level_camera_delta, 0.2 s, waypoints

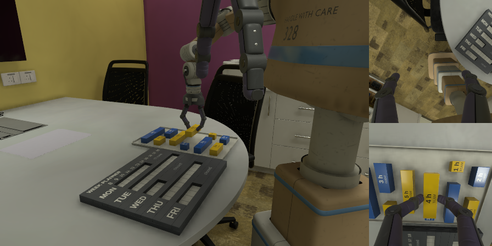R 33 328 999, -1 100 0, 90 0 -43, 24, tips 0 -21 146, 0 20 146. L 39 29 273, 0 100 0, -21 0 98, 126, tips 0 75 146, 0 -74 147. Base. Camera 399, 0 30 96, 100 1 0

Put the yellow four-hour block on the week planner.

R480490460500501499485t500517493i500475489 L499500499500500500500 B500500500
